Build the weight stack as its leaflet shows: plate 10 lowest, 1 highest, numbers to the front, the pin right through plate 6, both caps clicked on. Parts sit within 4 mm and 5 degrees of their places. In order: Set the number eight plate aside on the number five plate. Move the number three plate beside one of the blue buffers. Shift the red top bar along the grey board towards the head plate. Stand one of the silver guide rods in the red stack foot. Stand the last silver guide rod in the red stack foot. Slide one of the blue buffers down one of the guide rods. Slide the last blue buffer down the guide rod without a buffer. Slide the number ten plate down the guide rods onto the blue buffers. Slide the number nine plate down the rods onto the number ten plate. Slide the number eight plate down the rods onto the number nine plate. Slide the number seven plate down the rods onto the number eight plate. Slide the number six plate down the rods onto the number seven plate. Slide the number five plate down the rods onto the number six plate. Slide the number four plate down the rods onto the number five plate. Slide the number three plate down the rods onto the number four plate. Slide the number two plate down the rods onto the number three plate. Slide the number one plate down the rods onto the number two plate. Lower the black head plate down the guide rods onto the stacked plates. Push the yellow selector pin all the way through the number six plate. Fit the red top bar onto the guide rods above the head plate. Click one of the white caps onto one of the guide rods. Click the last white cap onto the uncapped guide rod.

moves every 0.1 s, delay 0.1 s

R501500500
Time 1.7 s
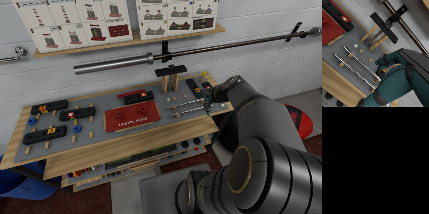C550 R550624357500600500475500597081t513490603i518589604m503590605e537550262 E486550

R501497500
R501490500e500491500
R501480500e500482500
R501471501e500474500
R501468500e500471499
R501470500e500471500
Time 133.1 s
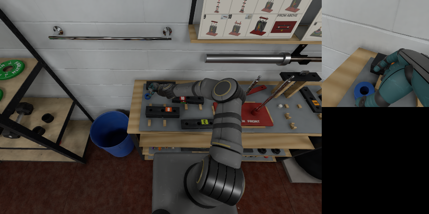C557 R483685395440580500501500600038t513505605i513574606m505536562e559601326 E500557

R497522499t500497500i500504500m500500501
R499515499i499509500m500500501
hold
hold
R500500499
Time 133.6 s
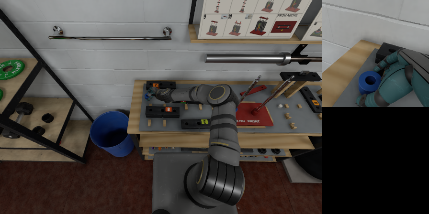C557 R481693395439580501501500600036t513506605i513573606m505537562e558609327 E500557

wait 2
Rt500505500i500495500
Rt500510500i500490500
Rt499511500i500489500
Rt499510500i500489500
Rt500508500i500494500
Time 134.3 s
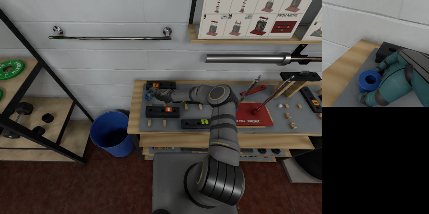C557 R481693395439580501502500600025t513513605i512565606m505537562e558609327 E500557

Rt501505499i501491499
Rt502521494i503476493m500500498
Rt504535487i506464484m500500497
Rt504539484i506462482
Rt504541482i507461480m500500497
hold
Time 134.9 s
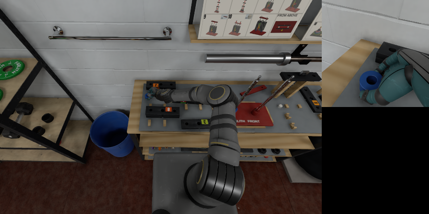C557 R481693395439580501502500600020t513516605i512560605m505537560e558609327 E500557

Rm500500497
Rt504538483i506462481
Rt504534486i505465484m500500497
Rt503530489i504469488
R501494499t503526492i504473491m500500498
R503486499t503525493i503474491m500501498
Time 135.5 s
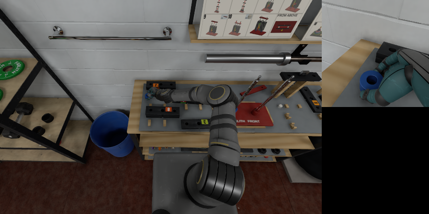C557 R481693395439580501502500600020t512516604i514561605m505537555e558609327 E500557

R510477499t504526492i500473490
R519470498t508535486i496465483
R531465497500501500500t510538483i497462480
R543461496500503500500t511539483i496461479
R553459495500504500500t511539483i503461480
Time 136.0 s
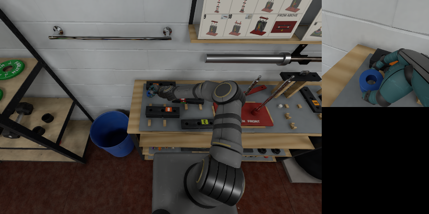C557 R486685394439580501502500600019t510517604i517560606m505538553e562602325 E500557

R559458495500505500500i506462481
R562458494499506500500t503536485i506465484m500500499
R563458494499506500500t499531489i506470488
R564458494499507499500t497526492i505474491
R565459494499507499500t496523494i504476493
